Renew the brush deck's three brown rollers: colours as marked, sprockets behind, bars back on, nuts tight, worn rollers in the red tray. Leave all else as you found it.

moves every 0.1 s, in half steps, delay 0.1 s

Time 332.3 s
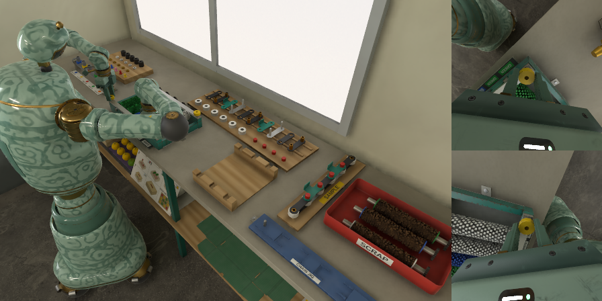C541 R423700511500600501450501414030e458643447 L353701583500600500538500593031e293633620

R500502498498616500500 L500504500500620498500
R500502498498618502500 L500504500498620500500e504482497
R500502498498618502500 L500504500498620500500
R500502500498616502500 L500504500500618500500
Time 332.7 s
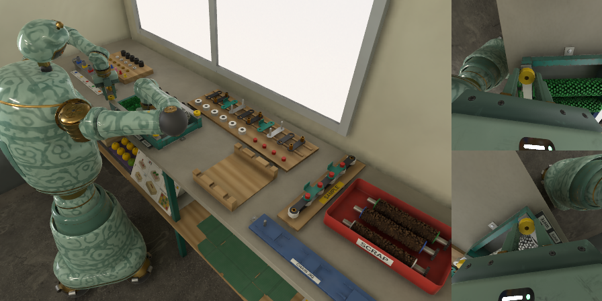C541 R423700510501600501401501484030e458638447 L353701583500600500596500528031e293629619

R500500500498618502500 L500504500500620500500
R500498500498618502500 L500502500498618500500e501480496
R500496500498618502500 L500500500498618500500
R500494500500620502500 L498498500500620498500
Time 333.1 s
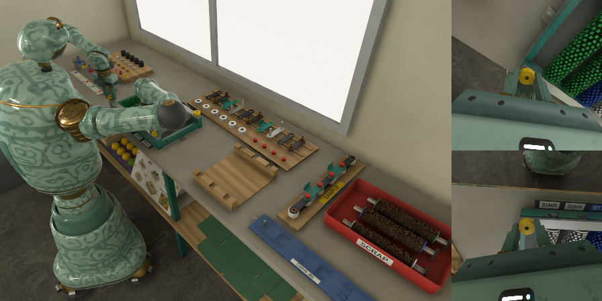C541 R423700511500600500426500567030e457632448 L353701583500600500582500443031e294625618

R502492500500610500500 L498494500500612498500
R502490498500568500500 L498494500500570500500
R502490498500524500500 L498494500500524500500
hold
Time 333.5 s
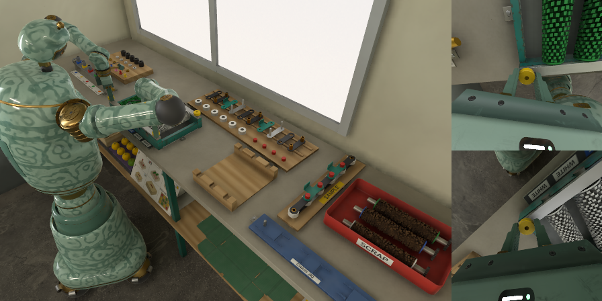C541 R422700511499600500471499596030e457629448 L353701583500600500542500409031e294623618

hold
R502494500500450498510 L498496500500450500510
R500498500500400498509 L498498500500400500508e494508503
R500500500500382500500 L498500500500384500500
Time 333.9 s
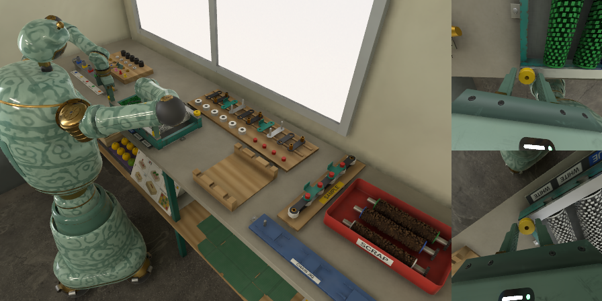C541 R423700511500600500439500579040e457631449 L353701583500600500571500430040e294624618

R500502500500382500500 L500502500500382502500
R500500500502382500500 L502500498500382502500
R498498498502382500500 L500500498500384500500
R498500498500382500500 L500500498500382500500
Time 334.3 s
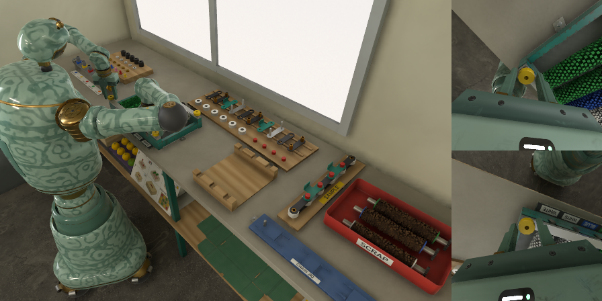C541 R423700510500600501400500501039e458637448 L353701583500600500599500512039e293628619

R498500500500382500500 L500500498500382500500e496512503
R500500500500382500500 L500500500502384500500
R500500500500384500500 L500500500502384502500
R500500500502382500500 L498498498500382502500
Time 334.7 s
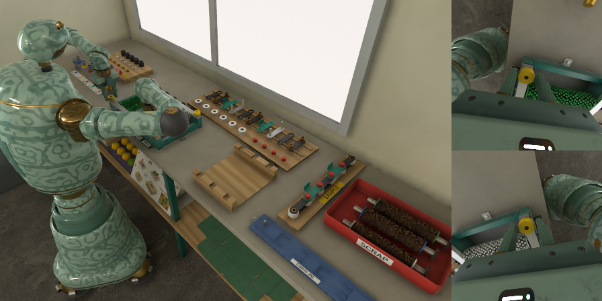C541 R423700511500600500437500422039e458642448 L353701583500600500553500585039e293632620

R500500500502382500500 L498498500500382500500
R500498498500382500500 L500500498500382500500
R498498498500382500500 L500500498500382502500e500510502
R498500500502382500500 L500500500500382502500
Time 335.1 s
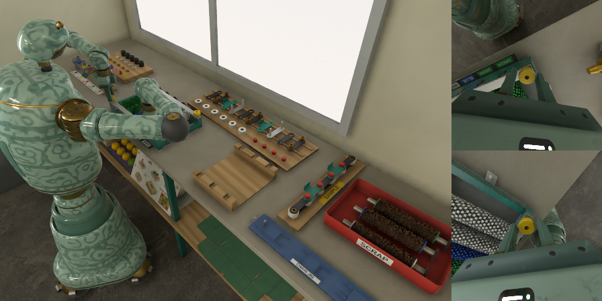C541 R423700511500600500522500402039e458647448 L353701583500600499467501594039e292635620

R500500500502384500500 L500500500502382502500
R500500498500384500500 L500500498502382502500
R500500500500382500500 L500498498500382500500
R500500500500382500500e498534502 L500500500500382500500
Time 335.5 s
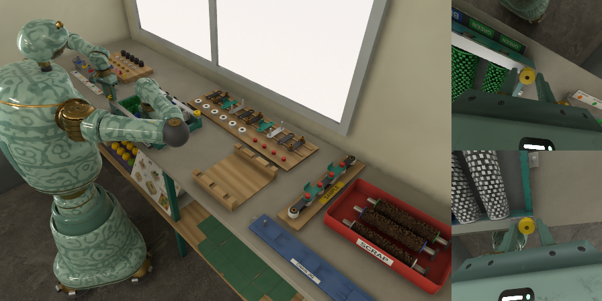C541 R423700511500600500590500456039e458652448 L353701583500600500405500532039e292640621

R498498498500382500500 L498500500500382502500
R498500500502382502500 L500500498500382502500
R500500500502384502500 L500500498502384502500e500514502
R500500498500384500500 L500498498500384502500
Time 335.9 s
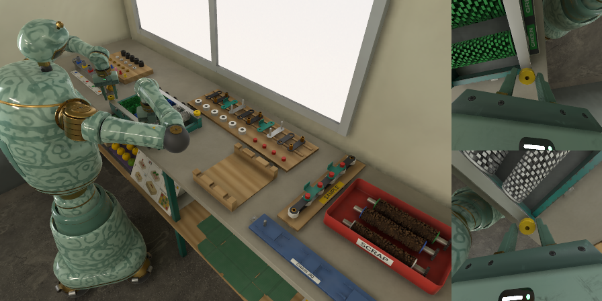C541 R423700511500600501591500542039e457659448 L353701583500600500416500446039e292644621

R498500498500390500500 L500498500500390500500
R498500500502428500500 L498500500500428500500
R500498500502480500483 L498500500500480500483
R500498500500542500500 L500500498500542500500
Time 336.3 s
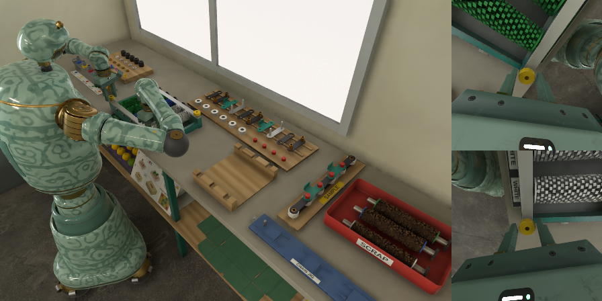C541 R423700511500600501557499582038e456663449 L353701583500600500454500411031e292647621

R500500500498592500500 L500500498500592500500
R498500498498614500500 L500500500500614500500e500474502
R498500498498618500500 L500500500500618498500
R498500498498620500491 L500500500500620498500
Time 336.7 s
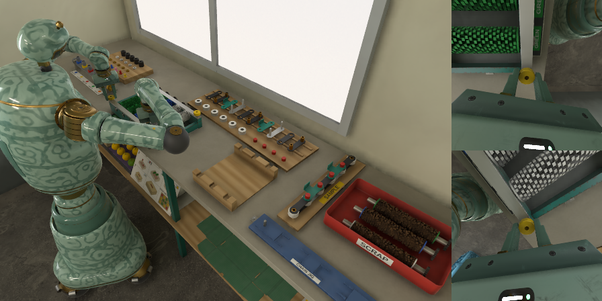C541 R423700511500600501598500519030e458657448 L353701583500600500405500469031e292642621

R498500498498618500500 L500500500500618498500
R498500498498616500500 L500500500500616498500
R498500498498618500500 L500500500498618498500
R498500498498620502500 L500500500498620498500e498476498
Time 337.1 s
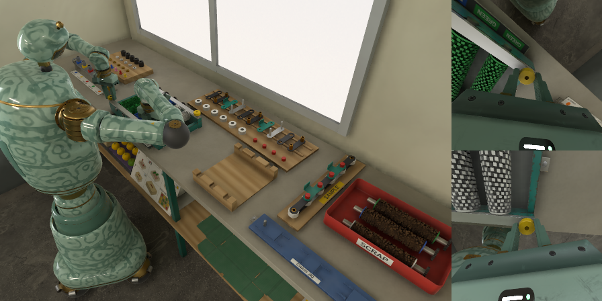C541 R423700511501600501575500434030e458650448 L353701583499600500417499556031e293639621

R498500498498616502500 L502500500497616496500
R498500498498618502500 L502500500497616496500
R498500498498618502500 L502500500498618498500
R498500498498620502500 L502500500498620498500
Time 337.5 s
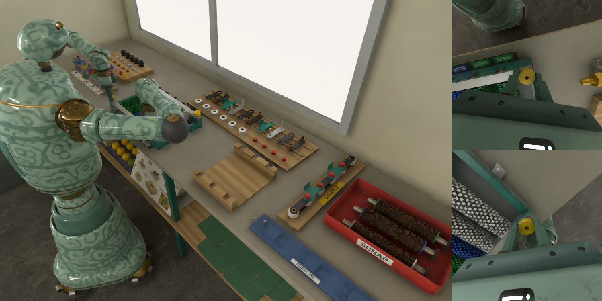C541 R423700511501600501496501400030e458645447 L353701583499600500491500600031e293634620

R498500500498618502500 L502500500498618498500e498480498
R498500500498616502500 L500500500498616498500
R498500500498616502500 L500500500498616498500
R498500500498618502500 L500500500498618498500
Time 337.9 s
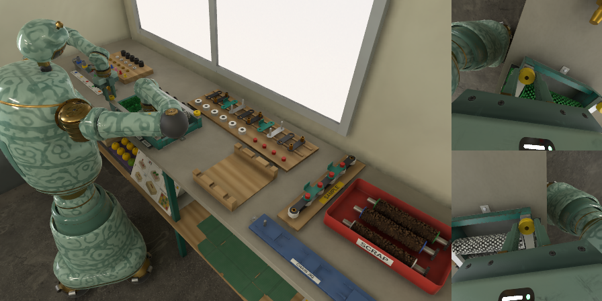C541 R423700510501600501420501440030e458640448 L353701583500600501572500569031e293630620

R498500500498618502500 L500500500498618498500
R498500500498616502500e498486502 L500500498498616500500e503480495
R498500500500618502500 L500500500498618500500
R500500500500618502500 L500500500498618500500
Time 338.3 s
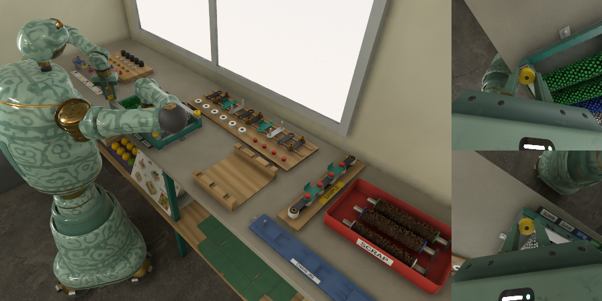C541 R423700510501600500403500526030e458636448 L353701583500600500599500487031e294627619

R500500500500618502500 L500498500498616500500
R500500500500616500500 L500498500500616500500
R500500500500608500500 L500498500500608498500
R500500500500568500500 L500498500498568498500e503486493
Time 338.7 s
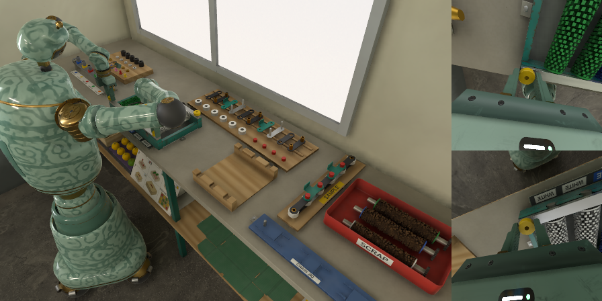C541 R422700511500600500457500590030e457631449 L353701583500600500554500416031e294624618

R500500500500524500500 L500498500500526500500
hold
hold
R500500500500450500510 L500498500500450500510
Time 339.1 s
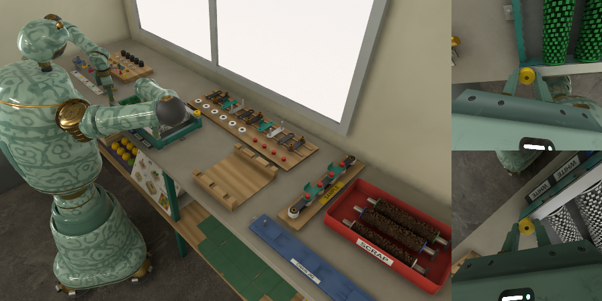C541 R422700511500600500467500595030e457630449 L353701583500600500544500410031e295622618

R500500500500400502509 L500498500500400500508
R500500500500384502500 L498500500500382500500
R500498498502382500500 L498500498500382502500
R500498498502382500500 L500500498500384502500
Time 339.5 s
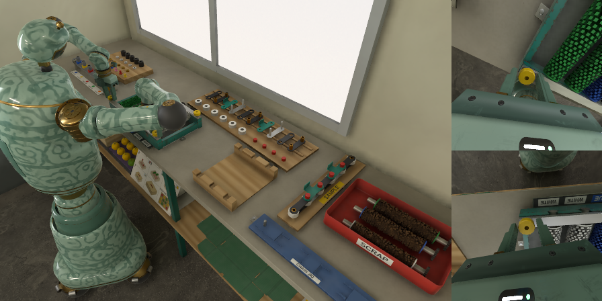C541 R423700511500600501409499542039e458635448 L353701583500600500596500470039e294626619

R498500500500380500500 L500500498502380500500
R498500500500384500500 L500500500502382500500
R500500500502384500500 L500500500500384500500e496514503
R500500498502382500500 L500498498500384500500
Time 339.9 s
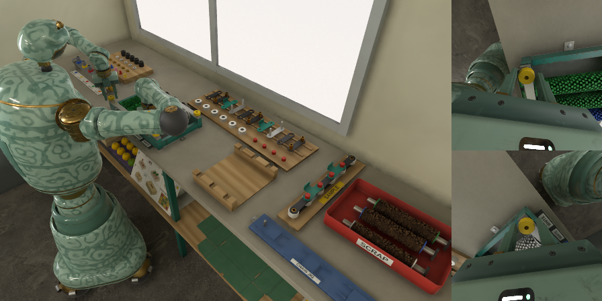C541 R423700511500600501411500454039e458640447 L353701583500600500582500557039e293630620

R500500498500384500500 L498498498500384502500
R498500500500384500500 L498500500500384502500
R498500500502382500500 L500500500500382500500e500514500
R500500500502380500500 L500500498502380500500
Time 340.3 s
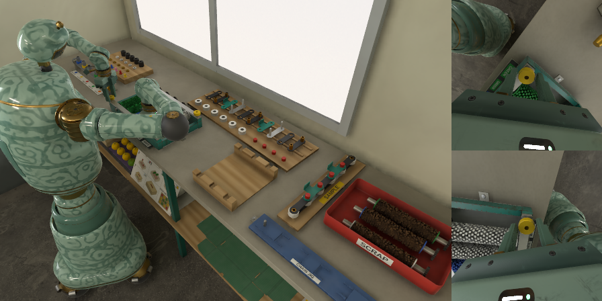C541 R422701511500600500481500402039e458645447 L353701583500600499507501600039e292634620

R500498498502384500500 L500500498502384502500
R500500500500384500500 L500500500500384502500
R500500500500382500500 L500500500500382500500
R498500500502382500500 L500500500500382500500
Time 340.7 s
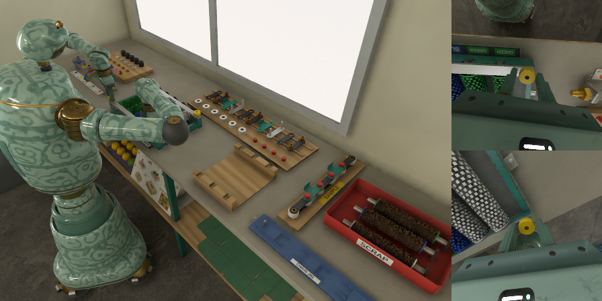C541 R423701511500600500564500423039e458650448 L353701583500600500427500568039e292638621

R498498498502382500500 L500498498500382502500e500512502
R500498498502384500500 L500498498500384502500
R500500500500382500500 L500500500502382502500
R498500500500384500500 L498500500502384502500
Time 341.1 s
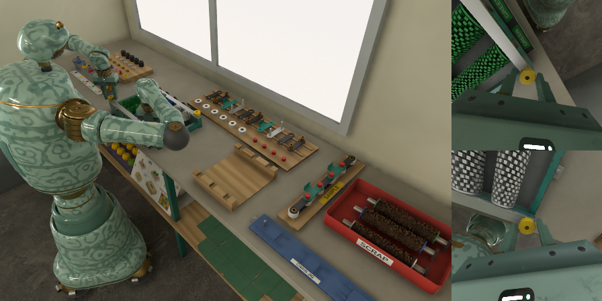C541 R423700511500600500600500502039e458656448 L353701583500600500401500485039e292642621

R498500500500382502500 L498500498500382502500
R500500498500384502500 L500500498500382500500
R500500498502390500500 L500500500500390500500e502514498
R498500500502428500500 L500498500500430500500
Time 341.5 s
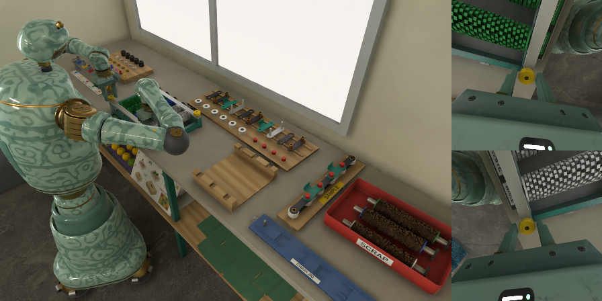C541 R423700510500600500562500578039e457662449 L353701583500600500448500414039e292646621

R500498500500478500483 L500498498500478500483
R500500500500542500500 L500500498500540500500
R500500498500594500500 L498500500500592500500
R500500498498614500500 L498500500500614500500
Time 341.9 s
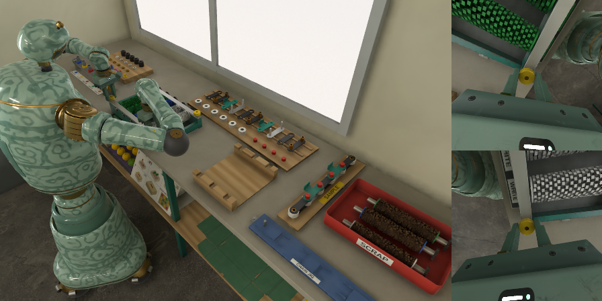C541 R423700511500600501578500562031e457660448 L353701583500600500430500428031e292645621

R500500498498618500500 L500500500500620498500
R498500498498620500500 L500500500500618498500e498476500
R498500498498620500500 L500500500500618498500
R498500498498618500500 L500500500500618498500
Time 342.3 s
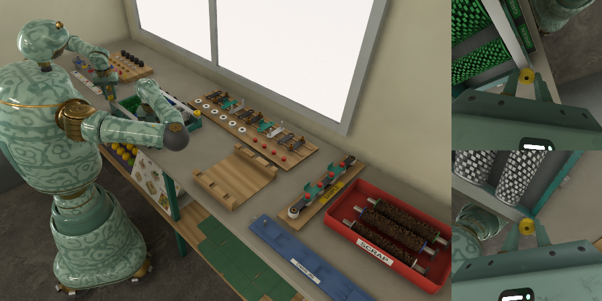C541 R423701511500600501597500477031e458654448 L353701583500600500401500510031e292640621

R498500498498618500500 L500500502500618498500
R498500498498618500500 L500500502500616498500
R498500498498618500500 L502500502498616498500e500478498
R498500498498618502500e498482502 L502500500498618498500
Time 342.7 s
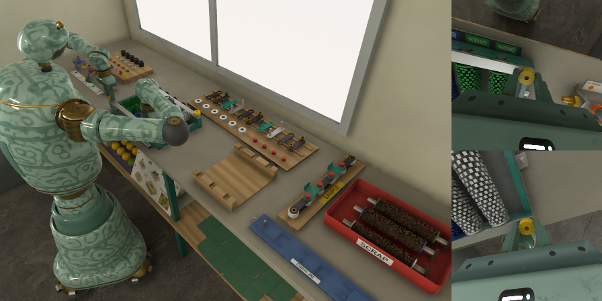C541 R423701511501600501544501410031e458648447 L353701583499600500445499584031e293636621

R498500498498620502500 L502500500497620496500
R496500499498618502500 L502500500497616496500
R496500501498620500500 L502500500497618496500
R498500500498618500500 L502500500498618498500
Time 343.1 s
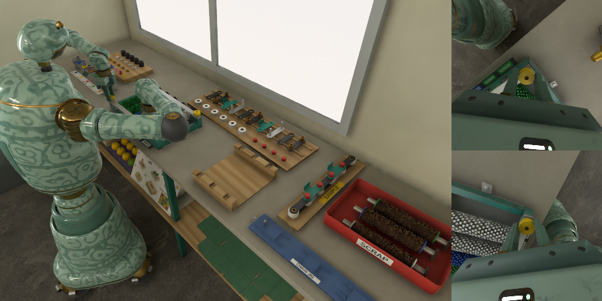C541 R423701510501600501457501410031e458643447 L353701583500600500531500595031e293633620

R498500500498618502500 L502500500498618498500e505478495
R498500500498618502500 L502500498498618498500
R498500500498618500500 L502500498498618498500
R498500500498620500500 L502500498498620500500
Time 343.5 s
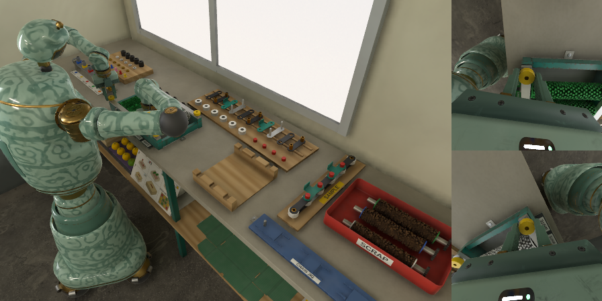C541 R423701510500600500403501477031e458638448 L353701583500600500594500535031e293629619

R498500500500618500500 L502500498498618500500
R498500500500616500500 L500500498498616500500
R500500500500618500500 L500500498498618500500e503480495
R500500500500620500500 L500500498498620500500
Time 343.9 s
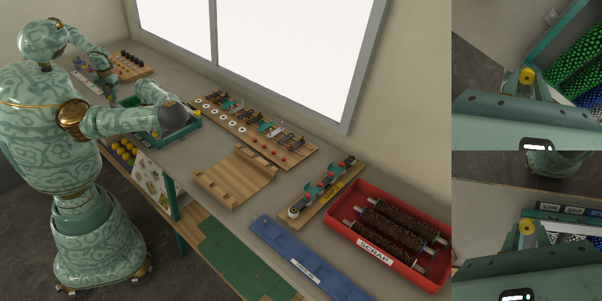C541 R422701510500600500422500562031e457633449 L353701583500600500586500448031e294625618

R500500500500610500500 L500500498498610500500
R500500500500568500500 L498500498498568500500
R500498500500524500500 L498500498498524500500
hold
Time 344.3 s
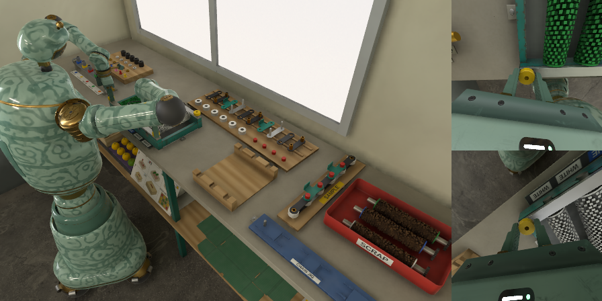C541 R422701511500600500464500593031e457630449 L353701583500600500547500412031e295623618

hold
R500498500500450500510 L498500498498450500510
R500498500502400500509 L498500498500400500508
R500500500502384500500 L500500498500382500500e495514505
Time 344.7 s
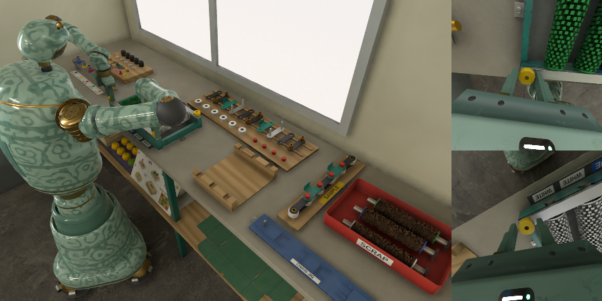C541 R422701511500600501433500574040e457632448 L353701583500600500576500435039e294625618

R500500498500382500500 L500498500500382500500
R500500498500384500500 L500498500500384500500
R498500500500382500500 L500500500500382500500
R498500500500382500500 L500500498500382500500
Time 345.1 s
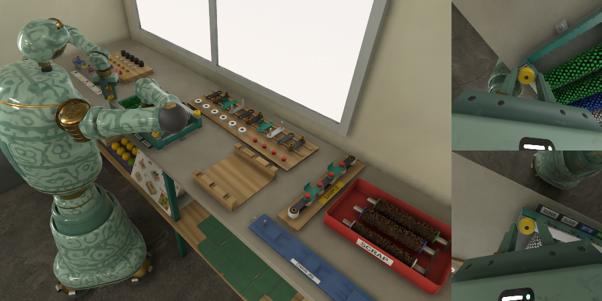C541 R423701511500600500400500494040e458637448 L353701583500600500598500518039e293628619

R500500500500382500500 L500500498500380500500e496514503
R500500498502382500500 L500500500500382502500
R500500498502382500500 L498500500500384502500
R500500500500382500500 L500498500502382500500
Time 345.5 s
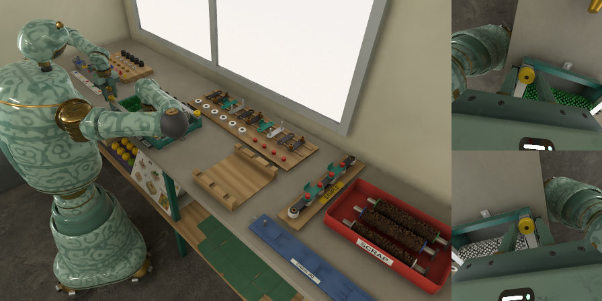C541 R423701510500600501443500418040e458643447 L353701583500600499546501589039e293632620

R498500500500384500500 L500500498502382500500
R498500500502384500500 L500500498500384502500e497514505
R500498498502384500500 L500500500500384502500
R500498498500382500500 L500498500500382502500
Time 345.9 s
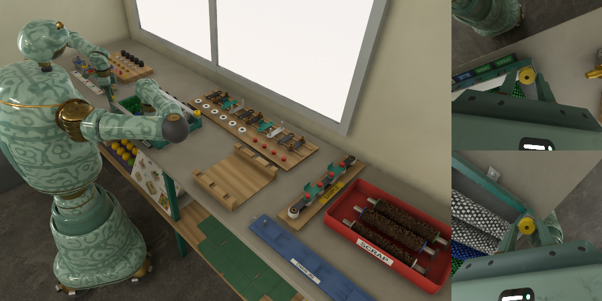C541 R423701511500600501528501404040e458648447 L353701583500600500460500592039e293636621

R498500500500382500500 L498498498502382500500
R498500500500384500500 L498500498502384500500
R500500498502382500500 L500500498500382502500e498514502
R500500498502382502500 L500500500500384502500
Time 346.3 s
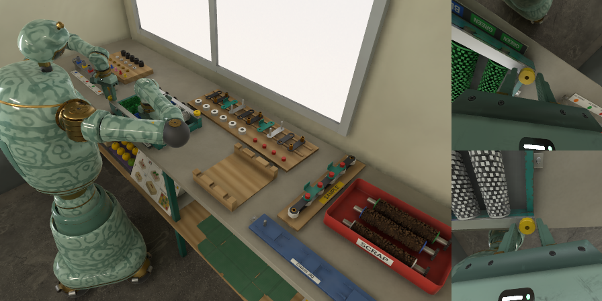C541 R423701511500600500593500462040e458653448 L353701583500600500403500526039e292640621

R500500498500382500500 L500500500500382502500
R498500500500382500500 L500500500500382500500
R498500502502382500500 L500500500500382500500
R500500500502382500500 L500500498500382502500e502514500
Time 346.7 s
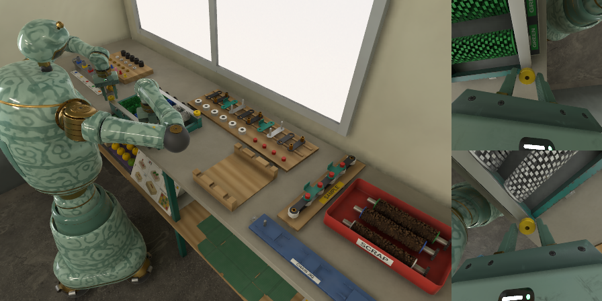C541 R423701511500600500587500549040e457659448 L353701583500600499420500441039e292645621

R500500498500390500500e493536505 L500498498500390502500
R500500498500428500500 L500498498500428502500
R498500500500480500483 L500500500500480500483
R498498500500542500500 L500500500500542500500
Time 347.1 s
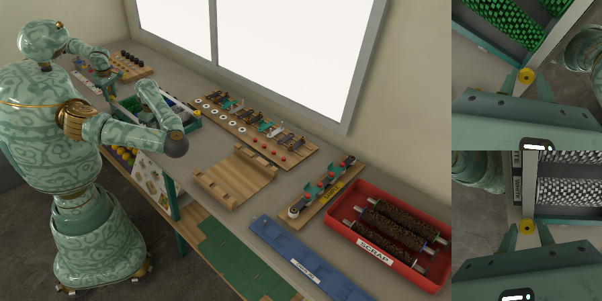C541 R423701511500600501550499586038e456664449 L353701583500600499461499408031e292647621

R500500498500594500500 L498500500500592498500
R500498498498614500500 L498500500500614498500
R500498498498620500500 L498500500500618500500
R500498498498620500500 L498500500500618498500
